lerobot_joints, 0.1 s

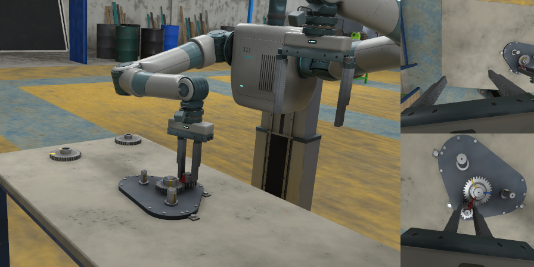R joints 75 9 -84 99 -104 95 -103, 528 64 909, 0 0 -100, 21 -98 0, 34. L joints 112 60 -93 88 -79 106 -144, 597 463 1183, 0 -1 -100, 11 -99 1, 128. Torso joints 736. Camera 1453 927 1379, -72 -64 -26, -68 73 7
{"right_j1.pos": 75.3, "right_j2.pos": 8.9, "right_j3.pos": -84.4, "right_j4.pos": 99.1, "right_j5.pos": -104.1, "right_j6.pos": 95.2, "right_j7.pos": -103.3, "right_grip.pos": 27, "left_j1.pos": 112.2, "left_j2.pos": 59.7, "left_j3.pos": -92.8, "left_j4.pos": 88.0, "left_j5.pos": -79.0, "left_j6.pos": 106.4, "left_j7.pos": -144.3, "left_grip.pos": 100, "t1.pos": 735.8}

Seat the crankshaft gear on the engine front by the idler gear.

{"right_j1.pos": 75.2, "right_j2.pos": 9.1, "right_j3.pos": -84.5, "right_j4.pos": 99.2, "right_j5.pos": -104.2, "right_j6.pos": 95.0, "right_j7.pos": -103.4, "right_grip.pos": 0, "left_j1.pos": 112.2, "left_j2.pos": 59.7, "left_j3.pos": -92.8, "left_j4.pos": 87.9, "left_j5.pos": -79.1, "left_j6.pos": 106.4, "left_j7.pos": -144.4, "left_grip.pos": 100, "t1.pos": 735.5}
